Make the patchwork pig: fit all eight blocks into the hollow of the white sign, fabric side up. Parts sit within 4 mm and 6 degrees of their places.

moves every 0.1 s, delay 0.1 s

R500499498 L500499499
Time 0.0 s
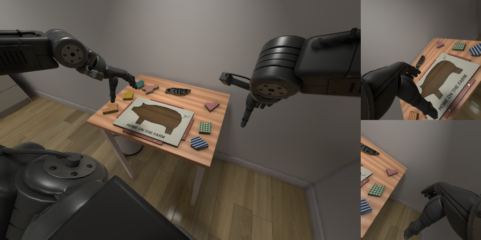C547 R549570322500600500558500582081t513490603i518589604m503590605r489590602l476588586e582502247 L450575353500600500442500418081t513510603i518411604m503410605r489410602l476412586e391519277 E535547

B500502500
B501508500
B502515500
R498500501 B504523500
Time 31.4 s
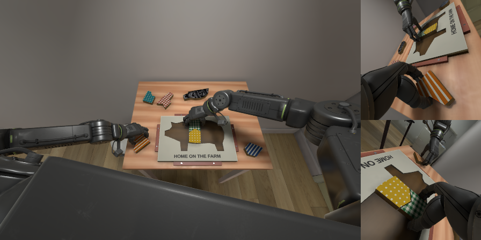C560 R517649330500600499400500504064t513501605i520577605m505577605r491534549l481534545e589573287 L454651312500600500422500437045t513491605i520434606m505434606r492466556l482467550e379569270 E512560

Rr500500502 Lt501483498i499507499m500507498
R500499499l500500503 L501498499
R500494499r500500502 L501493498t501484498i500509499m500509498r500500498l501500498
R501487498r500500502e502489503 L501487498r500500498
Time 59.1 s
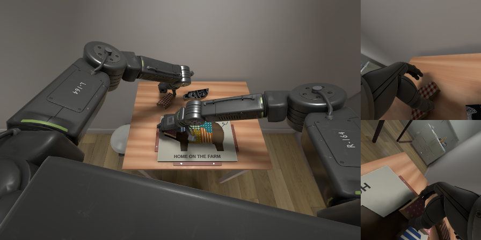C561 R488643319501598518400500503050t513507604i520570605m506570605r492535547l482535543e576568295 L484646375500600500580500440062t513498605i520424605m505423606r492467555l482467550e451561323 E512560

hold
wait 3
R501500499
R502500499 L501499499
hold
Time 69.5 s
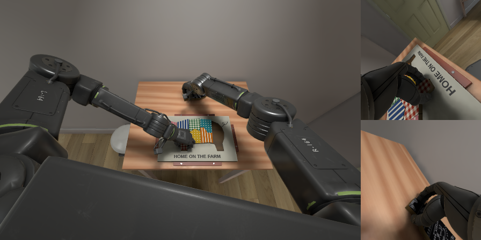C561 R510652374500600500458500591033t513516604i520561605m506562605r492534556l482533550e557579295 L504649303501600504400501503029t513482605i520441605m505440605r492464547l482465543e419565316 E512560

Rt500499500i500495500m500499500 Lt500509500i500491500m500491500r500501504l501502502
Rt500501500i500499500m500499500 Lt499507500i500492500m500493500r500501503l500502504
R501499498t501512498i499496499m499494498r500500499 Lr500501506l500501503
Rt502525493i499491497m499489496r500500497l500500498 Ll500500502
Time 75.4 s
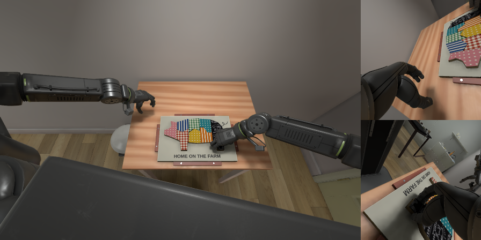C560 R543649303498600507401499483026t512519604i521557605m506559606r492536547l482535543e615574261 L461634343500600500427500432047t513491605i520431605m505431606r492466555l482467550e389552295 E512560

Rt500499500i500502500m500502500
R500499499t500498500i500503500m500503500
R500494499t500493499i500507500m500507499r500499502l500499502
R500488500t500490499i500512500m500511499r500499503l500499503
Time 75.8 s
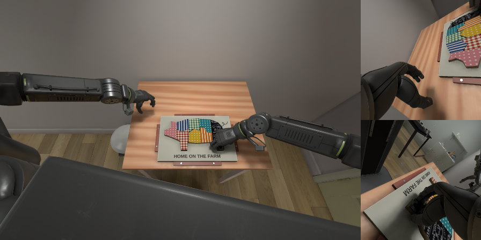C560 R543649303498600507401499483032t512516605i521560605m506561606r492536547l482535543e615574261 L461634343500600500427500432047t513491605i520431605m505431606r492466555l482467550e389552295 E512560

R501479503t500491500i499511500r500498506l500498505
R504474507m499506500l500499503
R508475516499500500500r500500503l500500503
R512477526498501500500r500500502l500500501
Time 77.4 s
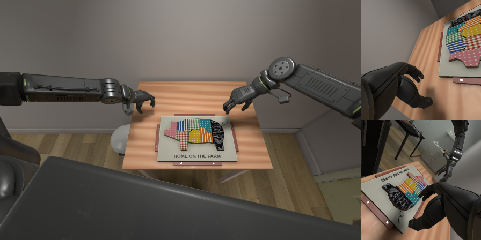C560 R555619330500600500401500486054t512505604i520572605m505572605r492534555l482533550e611561272 L461634343500600500427500432047t513491605i520431605m505431606r492466555l482467550e389552295 E512560

hold
hold
hold
hold
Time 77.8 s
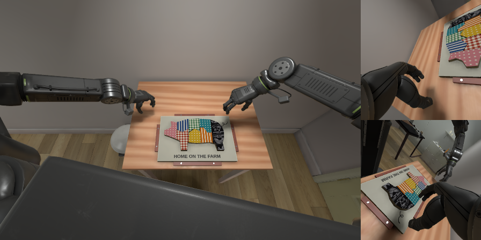C561 R555619330500600500401500486054t512505604i520572605m505572605r492534555l482533550e611561272 L461634343500600500427500432047t513491605i520431605m505431606r492466555l482467550e389552295 E512560

hold
hold
hold
hold
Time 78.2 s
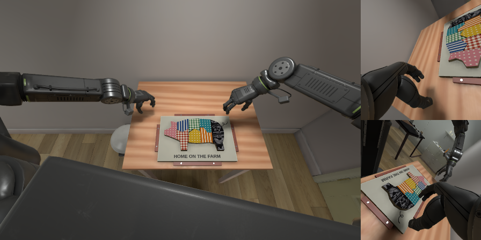C561 R555619330500600500401500486054t512505604i520572605m505572605r492534555l482533550e611561272 L461634343500600500427500432047t513491605i520431605m505431606r492466555l482467550e389552295 E512560

done
